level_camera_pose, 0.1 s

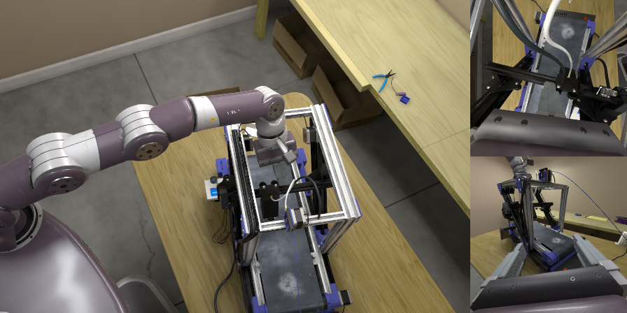R 24 950 60, 54 7 84, 83 -22 -51, 94. L 144 889 437, 25 90 -36, -96 17 -23, 0. Camera 1173, 3 87 49, 100 -3 0
R506737265554507584583478449094 L536722359525590464404517477000

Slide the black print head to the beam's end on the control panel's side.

L533722359516591462402509480000
